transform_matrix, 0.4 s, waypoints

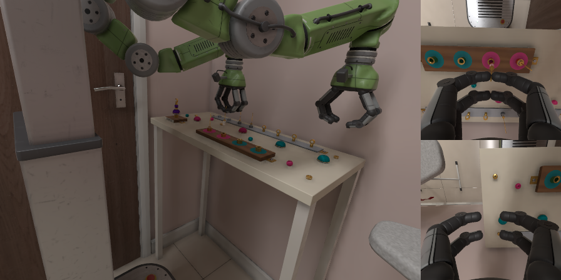R 455 -339 135, 0 0 -100, 0 100 0, 28, tips 18 -22 131, 18 22 130, -18 22 130, -18 -22 130. L 404 11 101, 0 0 -100, 1 100 0, 0, tips 18 8 130, 18 -7 130, -18 -7 129, -18 7 129. Base. Camera -159 -523 257, 63 70 -32, 76 -65 7
right matrix: -1.000 0.000 -0.002 0.455 0.000 1.000 0.001 -0.339 0.002 0.001 -1.000 0.135; gripper: 0.028; thumb: 0.018 -0.022 0.131; index: 0.018 0.022 0.130; middle: -0.018 0.022 0.130; ring: -0.018 -0.022 0.130
left matrix: -1.000 0.007 0.004 0.404 0.007 1.000 0.004 0.011 -0.004 0.004 -1.000 0.101; gripper: 0.000; thumb: 0.018 0.008 0.130; index: 0.018 -0.007 0.130; middle: -0.018 -0.007 0.129; ring: -0.018 0.007 0.129
base: 0.000 0.000 0.000

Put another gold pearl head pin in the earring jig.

right matrix: -1.000 0.000 -0.001 0.456 0.000 1.000 0.000 -0.338 0.001 0.000 -1.000 0.135; gripper: 0.029; thumb: 0.018 -0.023 0.131
left matrix: -1.000 -0.002 0.004 0.403 -0.002 1.000 0.003 0.010 -0.004 0.003 -1.000 0.097; thumb: 0.018 0.007 0.129; index: 0.018 -0.006 0.129
